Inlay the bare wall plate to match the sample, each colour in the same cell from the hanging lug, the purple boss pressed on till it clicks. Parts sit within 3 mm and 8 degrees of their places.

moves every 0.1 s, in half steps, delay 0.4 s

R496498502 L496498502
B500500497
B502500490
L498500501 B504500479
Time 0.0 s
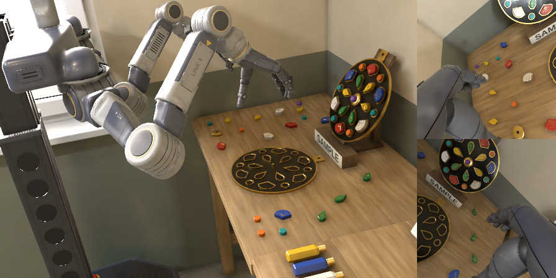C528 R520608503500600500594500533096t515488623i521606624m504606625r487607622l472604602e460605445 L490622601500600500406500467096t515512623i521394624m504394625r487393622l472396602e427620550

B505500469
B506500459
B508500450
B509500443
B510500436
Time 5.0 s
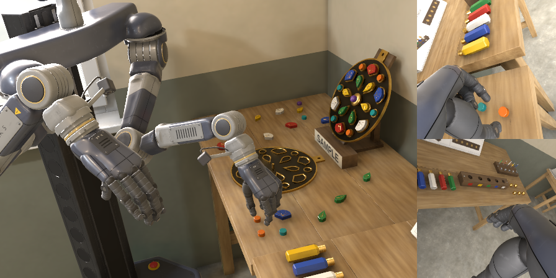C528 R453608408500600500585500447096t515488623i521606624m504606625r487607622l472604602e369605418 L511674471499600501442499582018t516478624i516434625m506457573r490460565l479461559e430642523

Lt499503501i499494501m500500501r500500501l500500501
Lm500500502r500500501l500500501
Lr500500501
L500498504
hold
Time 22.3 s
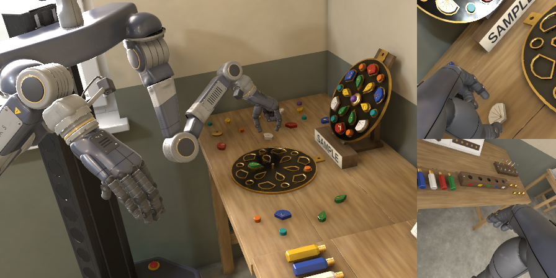C528 R453608408500600500585500447096t515488623i521606624m504606625r487607622l472604602e369605418 L530677595500600500400500508025t515481625i515425625m507456574r490460566l478461559e458664554

L501508502t500494500i500505500
Lt499500500i500505500
L499502503i500502500
Lt500493498i500505499m500500499r500500499
Lt501486496i501511497m500500497r500500497l501500497
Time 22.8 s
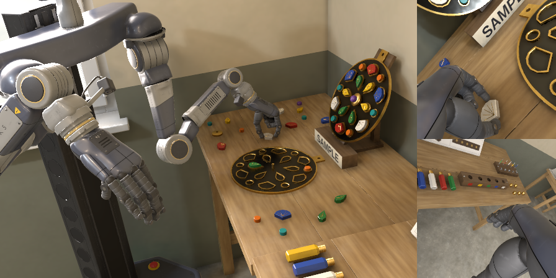C528 R453608408500600500585500447096t515488623i521606624m504606625r487607622l472604602e369605418 L530683595500600500400500508017t516475625i515429625m507456574r490460566l478461559e453666556

L499492503t501481494i502516495
L498480501500498500500m500500497r500500497
L495470494500488500500t501483495i502517495m500500497r500500497l501500498
L489464485500478500500m500500497l501500498
L484466476500462500500i503517495m500500497r500500497l500500498e478488464
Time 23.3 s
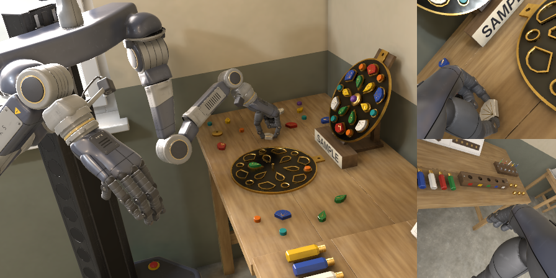C528 R453608408500600500585500447096t515488623i521606624m504606625r487607622l472604602e369605418 L530683595500600500400500508014t515473624i515432625m507456573r490460564l479461558e452666556

L480472467500448500500m500500497r500500497l500500498e462482447
L476480458500438500500e448472434
L472488456500432500500m500500497r500499497l500499498
L470494456501430502500
L472498456501430502500m500500497l500499498
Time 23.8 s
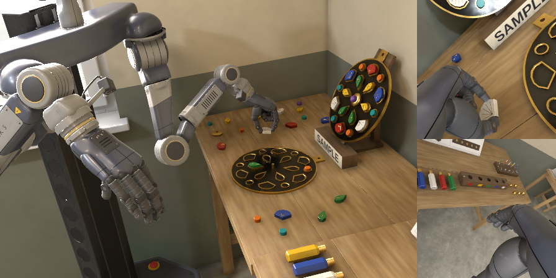C528 R453608408500600500585500447096t515488623i521606624m504606625r487607622l472604602e369605418 L528675591500600500401500485013t515472624i515432625m507456568r490460560l479461555e451664551

L473500453500430500500
L474500455500428500500t503483495m500499498r500499499l500499499
L474500455501428502500
L474500455501430502500
L477504460500438500500r499499499
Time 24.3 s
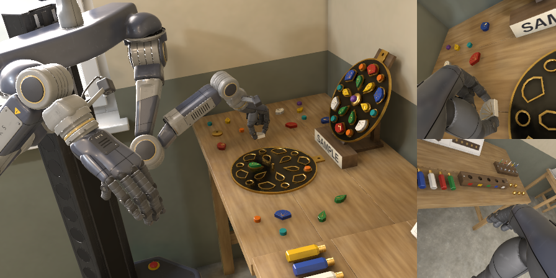C528 R453608408500600500585500447096t515488623i521606624m504606625r487607622l472604602e369605418 L520673578500600500430500429013t515472624i516432625m507456564r490459557l478459552e437653533

L481510469498448501500
L485514478498462501500
L491518486501476502500
L496520495499488503500
L498518501498496501500
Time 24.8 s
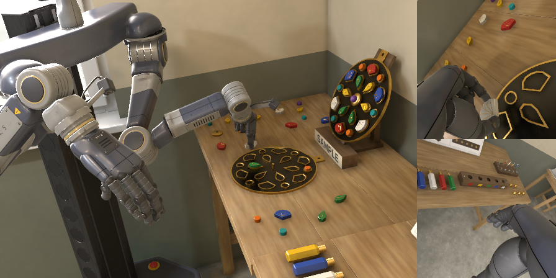C528 R453608408500600500585500447096t515488623i521606624m504606625r487607622l472604602e369605418 L513673566501600500486501401013t516472624i516432625m507455563r490458556l478459551e434642522

L498510501
hold
L499500503
hold
hold
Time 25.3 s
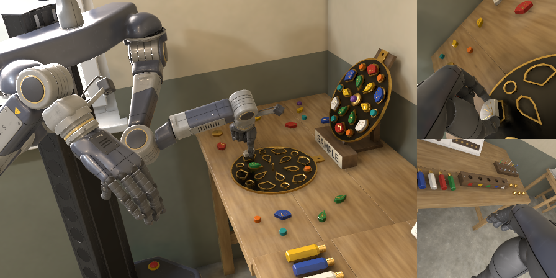C528 R453608408500600500585500447096t515488623i521606624m504606625r487607622l472604602e369605418 L512678563500600500502500400013t516472624i516432625m507455563r490458556l478459551e436640520

hold
L501504502500498500500
L501510502
L499512503500498500500
L499512503t501488497i501513497
L501508502t500496499i500504499
L501504502t500501500i500499500
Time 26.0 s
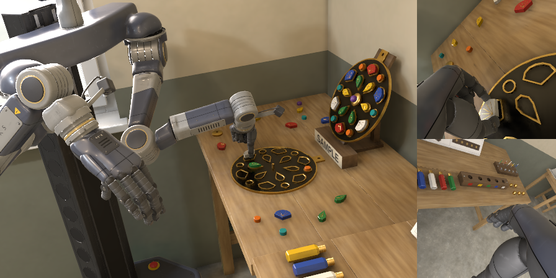C528 R453608408500600500585500447096t515488623i521606624m504606625r487607622l472604602e369605418 L512679563500600500503500400013t516472624i516432625m507455563r490458556l478459551e436641520

Lt500502500i500498500
Lt500503500i500497500
Lt500503500i500496500
Lt500503500
Li501497500
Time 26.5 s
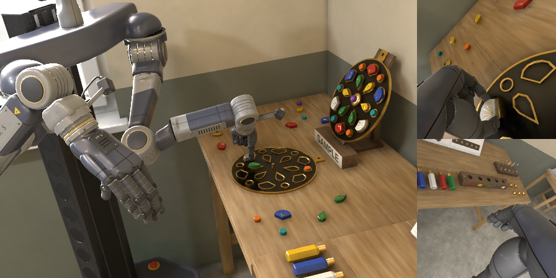C528 R453608408500600500585500447096t515488623i521606624m504606625r487607622l472604602e369605418 L512681563500600501503501400016t515474624i515431625m507455563r490458556l478459551e436641521

Lt500502500i501500500m500501502r500501502l500501502
L499496503
L499486503i500501500
L498474505t500497500i499503500m499500510r500501509l501502507
L498466519i499503500
L498466537i499504500
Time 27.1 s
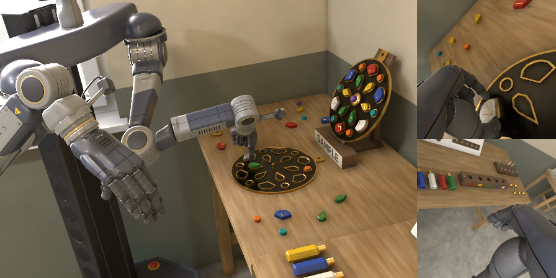C528 R453608408500600500585500447096t515488623i521606624m504606625r487607622l472604602e369605418 L512681563500600500503500400021t515478624i516427625m507455563r490458556l478459551e436642521

L495474560500498500500i500502500r500500502
L492484581t500493499i501507499m500500499r500500498l500499499e528504502
L492494599500498500500t500498500i500502500m500500501r501500500l500499500
L492498608t500493498i500508498m500500499r500500498l500499499
L491500611500498500500t500503501i499498501m500500501r500500501l501500501
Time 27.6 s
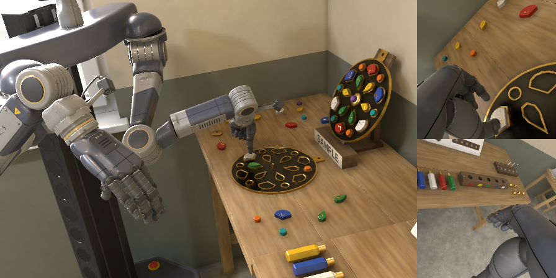C528 R453608408500600500585500447096t515488623i521606624m504606625r487607622l472604602e369605418 L512675567500600500503500400017t515475624i515430625m506456573r490460566l479461559e438640520

L492502608
L491510597501496497500
L492516581
L495516560
L497516539500500500500
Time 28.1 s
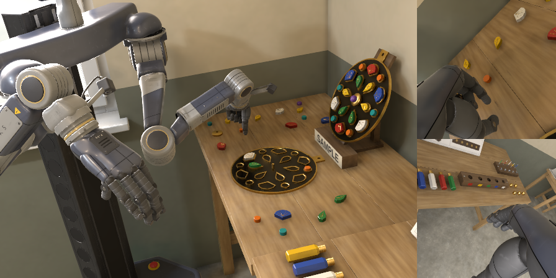C528 R453608408500600500585500447096t515488623i521606624m504606625r487607622l472604602e369605418 L509673596499600500506500400011t515471624i515435625m506457573r490460565l479461559e453645525

L498510519
hold
hold
L499518503e494500496
L499536503t500495500i500506500
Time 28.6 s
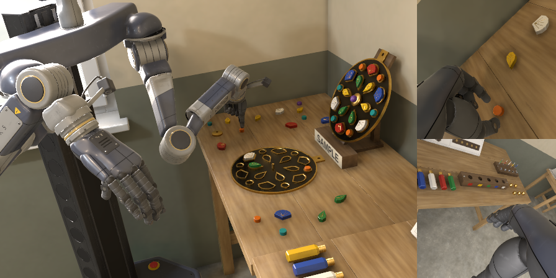C528 R453608408500600500585500447096t515488623i521606624m504606625r487607622l472604602e369605418 L508676612500600500507500400015t515474625i515432626m506457574r490460566l479461560e460649530

L501532502t499494500
L501520502i500507500
Lt500495500i501507500
Lt500498500i501507500
L500504500t501496499i501506498
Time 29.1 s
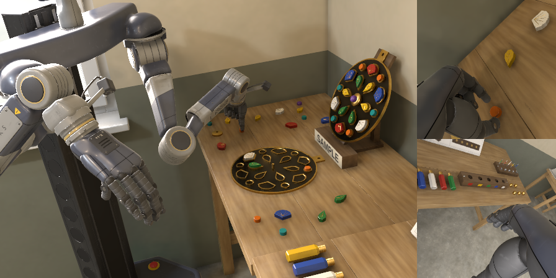C528 R453608408500600500585500447096t515488623i521606624m504606625r487607622l472604602e369605418 L508681613500600500507500400012t515472625i515434626m506457574r490460566l479461560e458650531

Lt501489496i502512495m500500498r500500498l500500498
L500502500t502483494i503517493m500500497r500500497
L500492500t502482494l501500497
L502480499i503517494m500500497r500500497
L508470489m500500497r500500497l501500497
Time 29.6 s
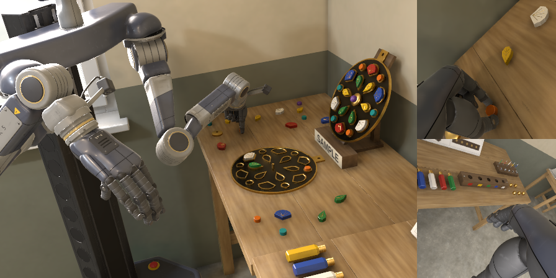C528 R453608408500600500585500447096t515488623i521606624m504606625r487607622l472604602e369605418 L508683613500600501507501400006t515469625i515439627m506457574r490460566l479461560e457650531

L519466475m500500497
L536468454m500500497r500500497l500500498
L549474435m500500497r500499497l500500498
L559482423
L564488416m500500497r500499498l500499498
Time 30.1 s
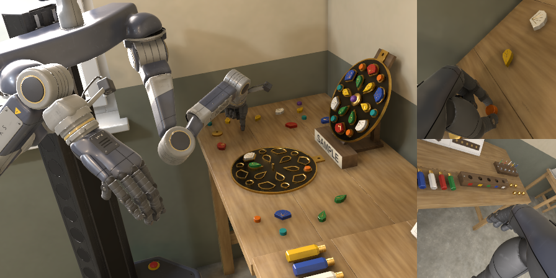C528 R453608408500600500585500447096t515488623i521606624m504606625r487607622l472604602e369605418 L509679612500600500507500400004t515468624i517440626m506456570r490460562l479461556e459649530

L565494414e514468478
L565498414m500500497r499499498e519466480
L565500414e524470486
L566502415m500499498l500499499e529470491
L560506425e531474494
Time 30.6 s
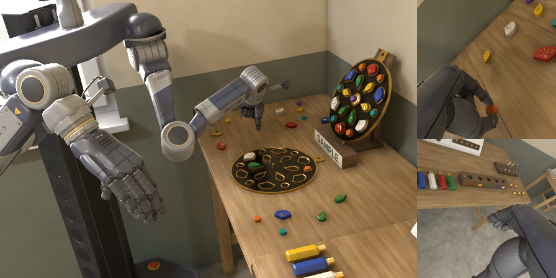C528 R453608408500600500585500447096t515488623i521606624m504606625r487607622l472604602e369605418 L523673593500600500507500400004t515468624i517440626m506456566r490459558l479460553e461642524

L548510437r500498499e528480498
L534516455e521486501
L522518472
L510518489
L502518499
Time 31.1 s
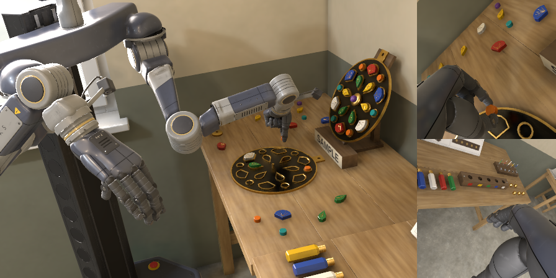C528 R453608408500600500585500447096t515488623i521606624m504606625r487607622l472604602e369605418 L541673569500600500507500400005t515468624i517440626m506455562r490458556l478459551e468634521

L499512503
hold
hold
L498506501
L498512501t503483495
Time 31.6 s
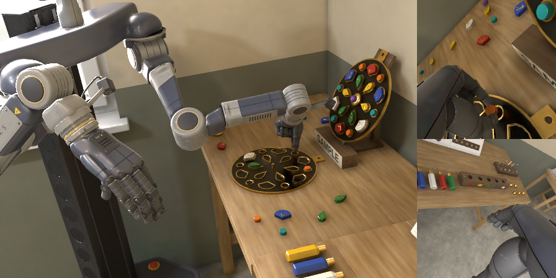C528 R453608408500600500585500447096t515488623i521606624m504606625r487607622l472604602e369605418 L547678562500600500507500400005t515468624i517440626m506455562r490457556l478459551e470633521

L499514503
L499512503t502487496i501513495
L499508503t500496499i500505499
L499506503t499501500i500499500
Lt499502500i500497500
